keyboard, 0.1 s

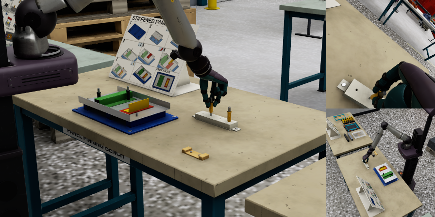R 150 585 1752, 0 100 0, 74 0 67, 6, tips 15 33 124, 23 53 125, 6 55 126, -10 40 64, -21 40 58. Camera 653, -1 32 95, 100 2 0

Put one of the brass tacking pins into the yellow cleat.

> r5 x6
